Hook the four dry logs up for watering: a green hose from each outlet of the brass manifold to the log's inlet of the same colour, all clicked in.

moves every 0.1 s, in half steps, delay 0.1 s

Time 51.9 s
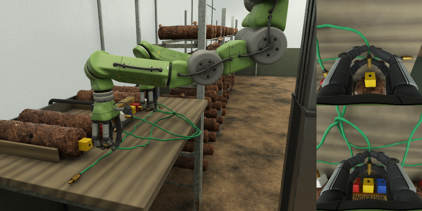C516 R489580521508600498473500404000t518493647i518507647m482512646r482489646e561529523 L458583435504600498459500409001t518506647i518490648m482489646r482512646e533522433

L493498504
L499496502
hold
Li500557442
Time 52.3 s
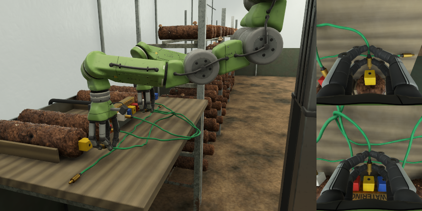C516 R487580522508600498472500404000t518493647i518507647m482512646r482489646e559528523 L456584436504600498459500409001t518506647i518490648m482489646r482512646e531521433

R502498501
hold
R500500502
hold
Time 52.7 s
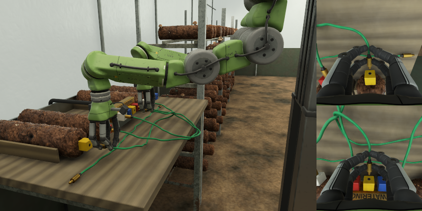C516 R487580522507600498472500404000t518493647i518507647m482512646r482489646e559528523 L456584436504600498459500409001t518506647i518490648m482489646r482512646e531522433

R502498501
hold
R502498501
hold
R500498502 L500498502
R495498503 L495498503500500502500
R491498504500502500500 L491496506
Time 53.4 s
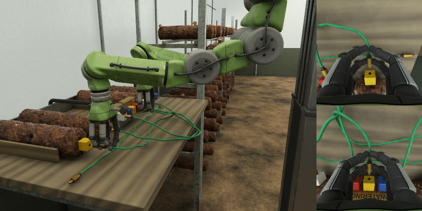C516 R486580522507600498472500404000t518493647i518507647m482512646r482489646e558528524 L456584436504600498459500409001t518506647i518490648m482489646r482512646e531521433

R490498502 L489496507501502504500
R490500502498502500500 L489496507
R489498505499502502500 L491498504
R491498506 L491498504
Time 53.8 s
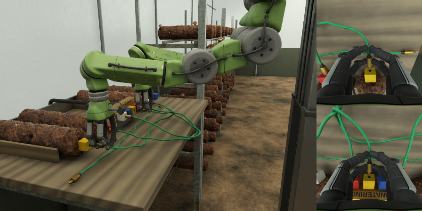C516 R484580523508600498471500404000t518493647i518507647m482512646r482489646e556527524 L453583437502600499458500409001t518506647i518490648m482489646r482512646e529521433

R493500506 L493500504
R495502503 L495502505
R495504503 L497502503
R497504503 L495500503
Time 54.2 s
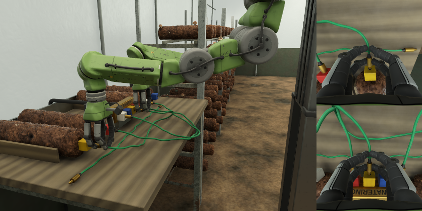C516 R482581523507600498471500404000t518493647i518507647m482512646r482489646e554526524 L451584438502600499458500409001t518506647i518490648m482489646r482512646e527521434

R495500503 L495500503
R493498506m500446449 L493498504
R487498507 L489498505m500553449
R482498510 L481498507
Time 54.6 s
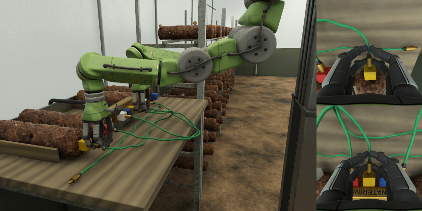C516 R481581524507600497471500404000t518493647i518507647m482512646r482489646e553525525 L450584438502600499458500409001t518506647i518490648m482489646r482512646e525520434

R477498514 L476498510
R475500514 L472498511t500457464
R471498515 L472498511
R467498516 L469498509
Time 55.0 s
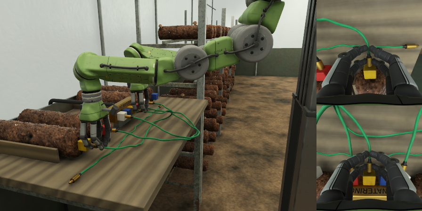C516 R479581524508600497471499404000t518493647i518507647m482512646r482489646e550524525 L448584439503600499458500409001t518506647i518490648m482489646r482512646e522519434

R467498518 L471498509
R477500514 L477498507
R486500510 L487498505
R495500505 L496498501
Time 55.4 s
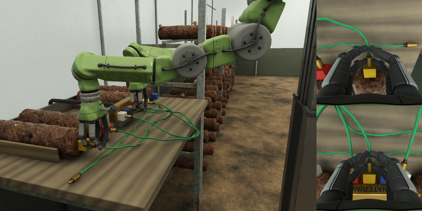C516 R478581525508600497471499404000t518493647i518507647m482512646r482489646e548522525 L447584439503600499458500409001t518506647i518490648m482489646r482512646e520518435

R504500501 L506498499
R508500500 L510498500
hold
R506498501
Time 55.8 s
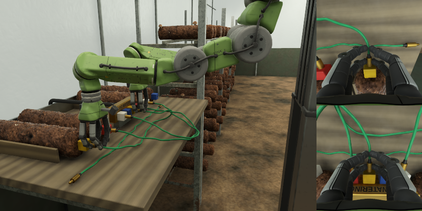C516 R478581525507600497471499404000t518493647i518507647m482512646r482489646e551524525 L447584439502600499458500409001t518506647i518490648m482489646r482512646e523519435

hold
hold
R506500501t500540468i500448450m500449456r500550457 Lt500460469i500554449m500550456r500450457
Rt500523484i500467476m500467479r500533480 Lt500478485i500536475m500533479r500467480
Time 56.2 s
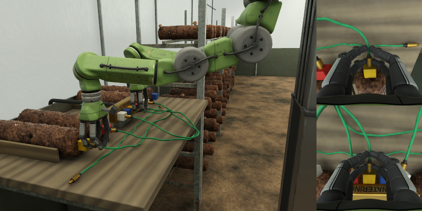C516 R478581525507600498471500404000t518493647i518507647m482512646r482489646e552525525 L447584439502600499458500409001t518506647i518490648m482489646r482512646e524520434

R506500501t500498497i500498496m500495497r500504497 Lt500503497i500505495m500504497r500495497
Rt500488499i500512499m500507500r500493500 Lt500512500i500491499m500492501r500507501
Rt500487500i500514500m500508501r500492501 Lt500513501i500489499m500491501r500507501
Rt500487501i500515501m500508501r500492501 Lt500512502i500488500m500490501r500506501
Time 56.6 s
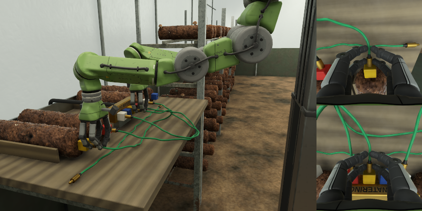C516 R479581525507600498471500404006t519488646i518510645m482515646r482486645e552525525 L447584439502600499458500409009t518513645i518488646m482486646r482516646e524520434

Rt500496501i500514502r500495501 Lt500504500i500495500m500495500
R503498497500500498500i500513502m500501500r500499500 Li500499500m500499500r500501500
Rt500502500i500501501m500499500r500501500 Lt500498500r500499500
Ri500496500m500498500 Li500501500m500502500
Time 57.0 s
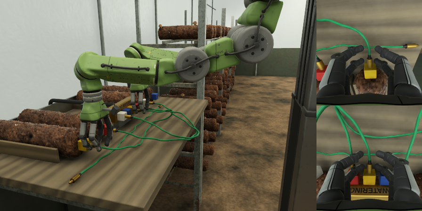C516 R479581524508600498471500404029t519480647i518524647m482521647r482480646e552525525 L448584439502600499458500409024t518520646i518480646m482480647r482520647e524520434

R504492501 L504492499m500501500
R510480500 L510480498
R518466500500502502500i500498500 L514466497500496500500
R524458505500504502500 L518456496500488500500
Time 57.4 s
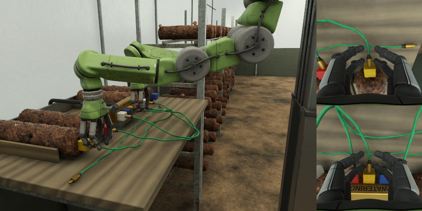C516 R480579524508600498471500404023t519481646i518520647m482519647r482481646e552525525 L449582438502600499458500409023t518519647i518480646m482481647r482519647e525519434

R526460514500510500500 L517458494500480500500
R525470529500518498500 L512466491500472500500
R523482538500526498500 L505478486500466498500
R518488543502532500500 L498484484500462498500
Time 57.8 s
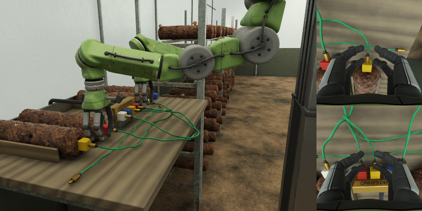C516 R485572528507600497462500408022t519481646i518519647m482519647r482481646e556525526 L451574436502600499473500404023t518519647i518480646m482481647r482519647e527518433

R517492545502536500500 L496488482500462500500
R516496543500538500500 L495490481500464500500
R517498545500538500500 L497492478500464500500
R517498545502538500500 L497494478500464500500
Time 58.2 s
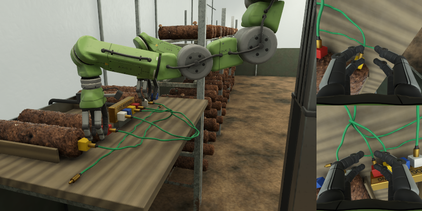C516 R488571538506600496437500423022t519481646i518519647m482519647r482481646e559526531 L450572432503600500503500400023t518519647i518480646m482481647r482519647e525518431

R517498545502538500500 L495498479500464500500
R517498545502538500500 L493500479500462500500
R515500546502538500500 L492500481500462500500
R514500544502538500500 L492498481500464500500
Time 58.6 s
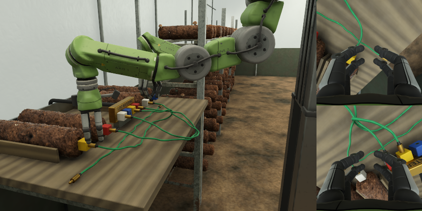C516 R490570546505600495420501440022t519481646i518519647m482519647r482481646e561527533 L448572428503600501527500404023t518519647i518480646m482481647r482519647e524518430

R515498546500538502500 L493500479500464500500
R517498545500538502500 L493502479500464500500
R516498543502538500500 L493502481500464500500
R514498544502538500500 L493502481500464500500
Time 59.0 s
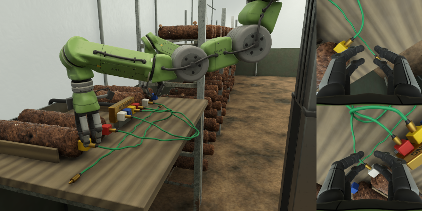C516 R493571556503600495407501464022t519481646i518519647m482519647r482481646e562529537 L446573424503600502551500414023t518519647i518480646m482481647r482519647e521518428

R515498546500538502500 L493504479500464500500
R517500545500536502500 L491504480500464502500
R516502543502536500500 L492504481500462502500
R516504543502538500500 L493506481500462500500
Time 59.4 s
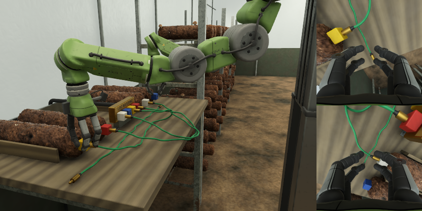C516 R496571566501600495400501494022t519481646i518519647m482519647r482481646e564530541 L443574419502600503574500433023t518519647i518480646m482481647r482519647e519519425

R514506542502538500500 L494508483500464500500
R514510542500538500500 L494508483500466500500
R514518540500534500500 L494508485500468500500
R513522536502530501500 L496510484500472500500
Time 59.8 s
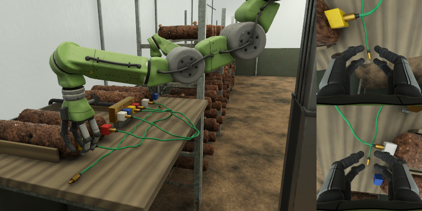C516 R498573574500600495402501518022t519481646i518519647m482519647r482481646e565531544 L442576416502600504587500451023t518519647i518480646m482481647r482519647e518519424

R511530530502524501500 L497516486498476500500
R510536524502516501500 L495520487500482500500
R508536517500508500500 L497522488500488500500
R506530509500504500500 L498520492
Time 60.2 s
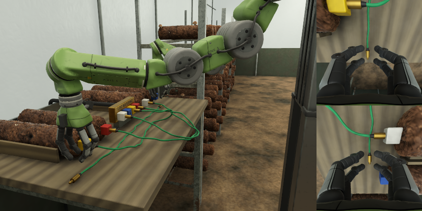C516 R500580580499600496406500533022t519481646i518519647m482519647r482481646e566534546 L440580413502600504594499465023t518519647i518480646m482481647r482519647e516519422

R504518501 L501516498
R502506500
hold
hold
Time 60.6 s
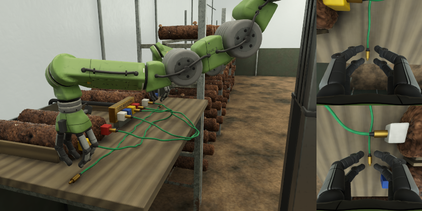C516 R500583580499600496406501534022t519481646i518519647m482519647r482481646e567535546 L440583412502600504594499467023t518519647i518480646m482481647r482519647e516520422

hold
hold
hold
R504498499
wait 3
R502510501 L502510501500500502500
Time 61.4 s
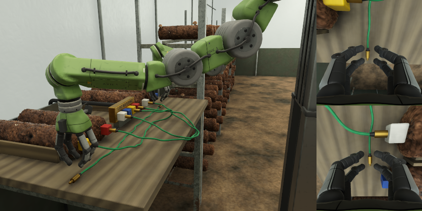C516 R500583580499600496406500534022t519481646i518519647m482519647r482481646e567535546 L440583412502600504594499467023t518519647i518480646m482481647r482519647e516520422

R500522502 L500522502
R499536502 L499534502
R497542503500500502500 L499540502
R500542502 L501540504500502502500
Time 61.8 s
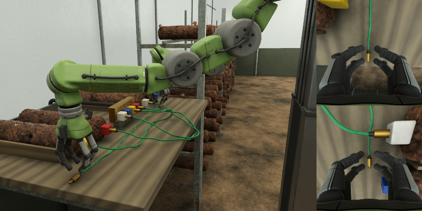C516 R499589580499600496406501534022t519481646i518519647m482519647r482481646e567535546 L440588413501600504594500467023t518519647i518480646m482481647r482519647e515521422

R502532501 L500534502
R504522499 L502524500
R502516500 L504514499
L504510501
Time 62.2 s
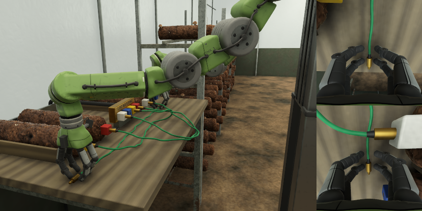C516 R499594581498600497406500534022t519481646i518519647m482518646r482481646e568536546 L439594413501600504594501466023t518519647i518480646m482481647r482519646e515522422

L504510501
Lm500501500
Rr500501501 Lr500501501
Rt500503500i500497500m500499501 Lt500497500i500502500m500503500r500498501
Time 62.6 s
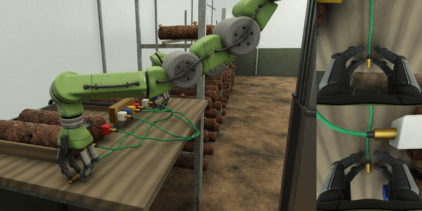C516 R499594581498600497406499534022t519481646i518519647m482518646r482480646e567536546 L439594413500600504594501466023t518519647i518480646m482480646r482518646e515522422

Rt500505500i500495500m500496501r500504501 Lt500495500i500504500m500505500r500496500
Ri500495500 Lt500495500
R504512499t500505500i500495500m500495500r500505500 Lt500495500i500504500m500505500r500496500
Rt500505500i500495500m500494500r500505500 Lt500495500i500504500m500505500r500496500
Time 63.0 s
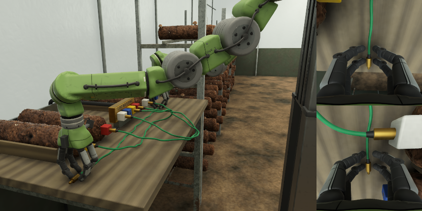C516 R499594581498600497406499534013t519485646i518515647m482517647r482481647e567536546 L439594413500600503594501466015t518514647i518484646m482484646r482517646e515522422

Rt500505500i500495500m500494500r500505500 Lt500495500i500504500
Rt500505500i500494500m500495500r500505500 Lt500495500i500504501m500504501r500496501
Rt500505500i500494500m500494500r500505500 Lt500495500i500504500m500505500
Rt500505500i500494500m500499500r500505500 L506510501t500495500i500505500m500500501r500496500
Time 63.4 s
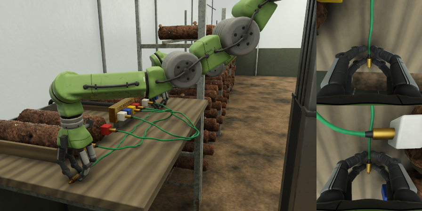C516 R499594581498600498406499534003t519491647i518510647m482513647r482484647e567536546 L439594413500600503594501466005t518508647i518488647m482486647r482515646e515522422

Rt500506500i500493499r500501500 Lt500494500i500506500m500500499r500501500
Rt500507499i500492499 Lt500494500r500501500
Rt500506497i500491496m500493497r500506498 Lt500493499i500507499
Rt500513493i500481491m500483493r500516494 Lt500493497i500509496m500507498r500494498
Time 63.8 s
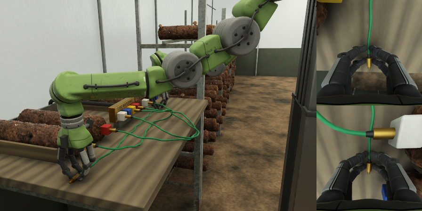C516 R499594581498600497406499534001t519492649i518509649m482513647r482484647e567536546 L439594413500600504594501466002t518506648i518488648m482485647r482515647e515522422

Rt500519490i500472485m500474488r500525489 Lt500487493i500519491m500517494r500484494
Rt500521489i500470483m500473486r500527487 Lt500481489i500528485m500525489r500475489
Rm500474487 Lt500479488i500529484m500525488r500475488
hold
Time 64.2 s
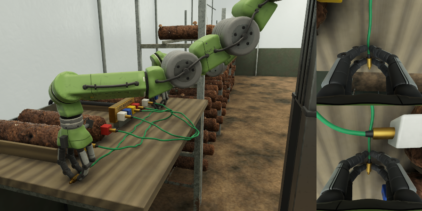C516 R499594581498600497406499534001t519492648i518509648m482511646r482486646e567536546 L439594413500600504594501466001t518506648i518489648m482488646r482513646e514521422

hold
R509500496t500531480i500457469m500461474r500539475 L508496500t500469480i500542471m500538476r500462476
R513488495t500542467i500445447m500448453r500552455 L514480499t500458465i500555448m500551455r500449455
R517466494500496498500t500544463i500444441m500446448r500554450e503504497 L519452495t500457463i500556444m500553451r500447451e518498500
R519448495500490500500e505496497 L529428493500502500500t500457462i500556443e510494500
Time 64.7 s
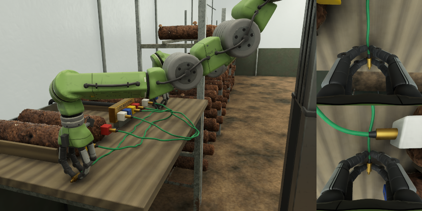C516 R500593580499600496406500534000t519493647i518509648m482511646r482488646e568537545 L440592413501600504594501466000t518505647i518489648m482489646r482512646e516523422

R519450495500480500500e502496500 L544418496500510500500m500552451e531496503
R516460496500472500500r500552451 L556420503500516500500
R512468499500468500500 L570436516500526498500i500556444
R511474502500466498500 L578450527500532498500
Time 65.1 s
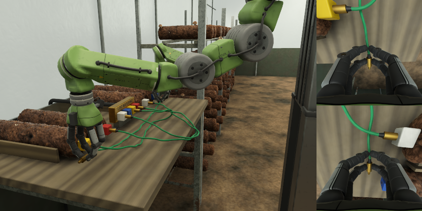C516 R503583579499600496401499516000t519493647i518509648m482511646r482488646e570537545 L451575413500600504590501456000t518505647i518489647m482489645r482512646e527523423

R511476502500464498500 L588468535500536498500
R513476501500464498500 L594480539500538498500
R515476503498464500500 L595490545499540496500
R515476503498464500500 L594496548501540496500
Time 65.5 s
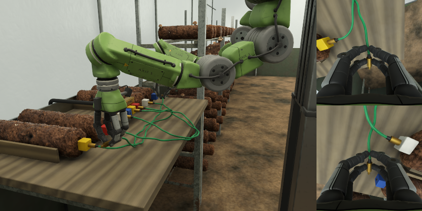C516 R505579580500600496400500493000t519493647i518509648m482511646r482488646e570536545 L467571420501600503577501437000t518505647i518489647m482489645r482512646e539525426

R515478505500466500500 L587500555501540498500
R514478507500466498500e499496502 L581502563501540498500e572496518
R516480508500464498500 L571502574500540498500
R516480508500464500500 L560500580500540498500
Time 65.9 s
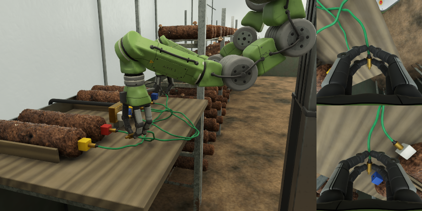C516 R508574581501600496405500469000t519493647i518509648m482511646r482488646e570535546 L484570431502600502557501418000t518505647i518489647m482489645r482512646e556526430

R519484510500464500500 L549500587500540498500
R519486512500464500500 L540500591501540498500
R520490514500466498500 L535500596501540498500
R520492516500466500500 L536500598501540498500
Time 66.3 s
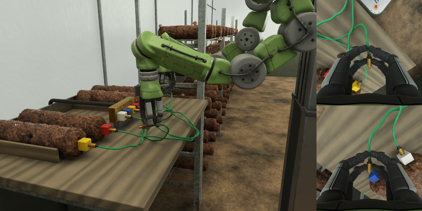C516 R511571583502600496416500446000t519493647i518509648m482511646r482488646e571533546 L493570450503600501531499405000t518505647i518489647m482489645r482512646e564526433

R518494516500464500500 L536500598502538500500
R521496518500464500500 L537500596502538500500
R521496518500464500500 L533498595502540500500
R520500516500464500500 L524500593502540500500
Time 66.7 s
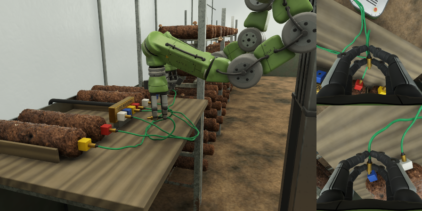C516 R515570587503600497432500426000t519493647i518509648m482511646r482488646e573532547 L500571470504600499503499400000t518505647i518489647m482489645r482512646e565526435

R519502518500466500500 L508498593502538500500
R517506519500466498500 L492498594501538498500
R514508517500466498500e499498504 L473498595502536500500e446480558
R512512516502466500500 L462500591502532500500
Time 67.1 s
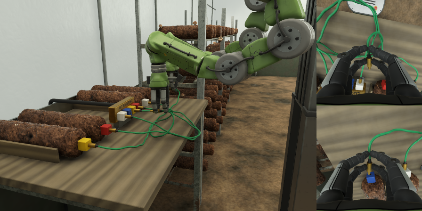C516 R518571591504600497453500412000t519494646i518509648m482511646r482488646e575531548 L501570490504600498475499403000t518505647i518489647m482489646r482512646e558525443

R511518514502470500500 L457504580502522500500
R507522513500474500500 L460512565502514500500
R498534511500482500500 L465526545504508501500
R489542507500490502500 L470536528
